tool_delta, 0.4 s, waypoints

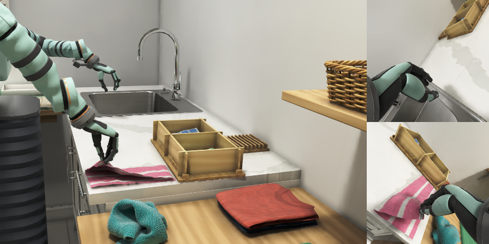R -190 377 969, 1 100 1, 95 -1 31, 0, tips 14 34 106, 19 44 106, 4 40 106. L -293 320 1628, 20 98 -2, -98 20 6, 24, tips 13 -21 105, 18 -57 105, 3 -58 105. Base. Camera 443, 1 27 96, 100 -3 0

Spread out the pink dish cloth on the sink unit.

R516505467501499500500t499514495i499491497m500495497 L500500500499500499499t500501499i500500500m500499500 B500500500
